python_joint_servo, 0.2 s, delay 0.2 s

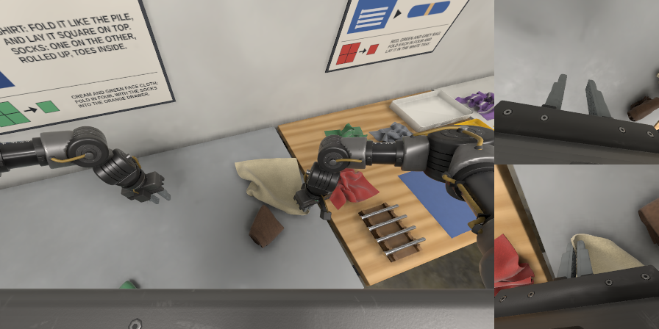R joints 69 30 -105 100 -68 -22 136, 435 -213 856, -1 0 -100, -37 93 0, 4. L joints 75 53 -105 109 -54 -11 -28, 441 291 916, 4 -25 -97, 18 -95 25, 33. Torso joints 874. Base. Head 0 54. Camera 123 0 1560, 58 0 -81, 0 -100 0
right.servo_j([1.203, 0.528, -1.828, 1.749, -1.182, -0.384, 2.375])
right.gripper.move(0.004)
left.servo_j([1.303, 0.918, -1.827, 1.905, -0.939, -0.186, -0.496])
left.gripper.move(0.033)
torso.move(0.874)
base.move(0.000, 0.000, 0.000)
head.move(0.001, 0.950)

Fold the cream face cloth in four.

right.servo_j([1.210, 0.428, -1.820, 1.665, -1.199, -0.356, 2.322])
right.gripper.move(0.000)
left.servo_j([1.303, 0.915, -1.826, 1.902, -0.939, -0.185, -0.496])
base.move(0.000, 0.000, -0.076)
head.move(0.002, 0.949)
